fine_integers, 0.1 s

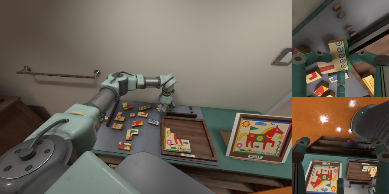R 266 -383 1098, 0 0 -100, 0 100 0, 142, tips 0 -82 147, 71 41 147, -71 41 147. L 588 196 841, 0 0 -100, 35 -94 0, 41, tips 0 30 133, 25 -12 133, -25 -12 132. Base. Camera 97 42 1419, 63 39 -68, 52 -85 0
26629,-38340,109770,-51,-31386,-11,14210,0,-8185,14667,7069,4081,14674,-7072,4081,14673,58831,19554,84086,-30898,-5638,-24,4079,0,2959,13306,2523,-1250,13282,-2457,-1221,13245,0,0,0

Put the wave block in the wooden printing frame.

26623,-38350,109780,-49,-31387,-20,14210,0,-8180,14669,7068,4080,14675,-7068,4078,14675,55572,13556,84131,-31386,-1452,60,2601,0,2665,13187,1675,-954,12884,-1569,-929,12845,-7,14,3
